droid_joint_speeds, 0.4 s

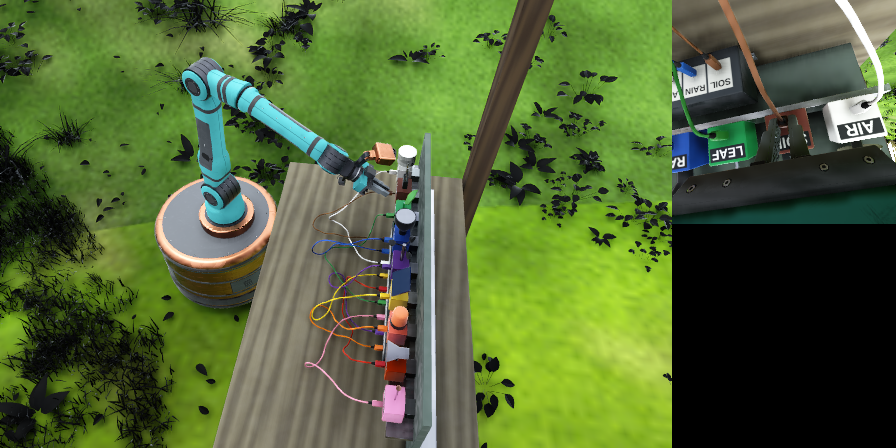R joints 19 1 105 47 28 -58, 808 -175 998, 83 8 -56, -10 99 0, 13. Base. Camera 882 -1327 2198, -13 62 -77, 97 23 2

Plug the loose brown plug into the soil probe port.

[-0.02, 0.04, -0.05, -0.04, 0.00, 0.05, 1.00, -0.001, 0.000, -0.001]
